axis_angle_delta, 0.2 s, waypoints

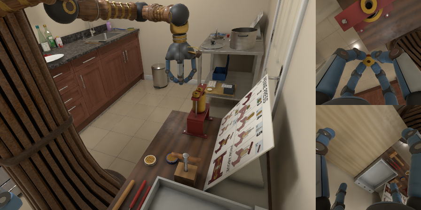R 550 -435 368, 0 0 -100, 0 100 0, 195, tips 0 -110 179, 109 0 179, 0 109 179, -109 0 179. L 531 411 213, 1 0 -100, 28 -96 0, 23, tips 0 22 177, 21 0 177, 0 -21 176, -22 1 177. Camera 809 -354 590, -41 74 -53, 90 43 -10

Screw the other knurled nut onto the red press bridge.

right position: 0.0 0.0 0.0; rotation: 0.67 -0.73 0.10 0.1
left position: 0.0 0.1 2.0; rotation: 0.00 0.02 1.00 18.0; gripper: 0.8; thumb: 0.0 -1.7 -0.9; index: -2.5 -0.2 -1.6; middle: -0.2 2.2 -1.3; ring: 2.5 0.2 -1.5
